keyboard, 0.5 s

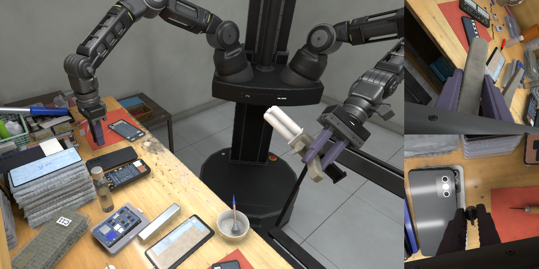R -352 538 711, -1 100 -2, -69 1 72, 17. L 275 419 465, -64 58 -50, -76 -55 34, 28. Camera 599, 1 58 81, 100 -1 0

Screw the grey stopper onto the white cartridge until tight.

R> d55 r37 s9 k9 q15 j2 x17 L> x28
